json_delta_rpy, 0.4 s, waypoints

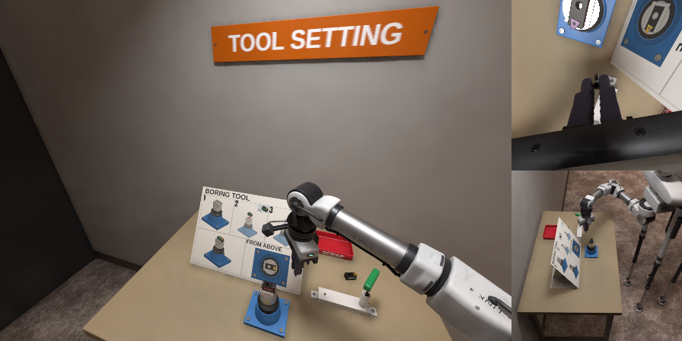R 647 -89 174, 0 0 -100, 97 26 0, 9. Base. Camera 262 5 640, 91 5 -41, 5 -100 0

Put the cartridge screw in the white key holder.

{"arm": {"position": {"x": 27.8, "y": -98.3, "z": -72.6}, "rotation": {"roll": -0.5, "pitch": -0.3, "yaw": -16.9}, "grip": 0.00}}
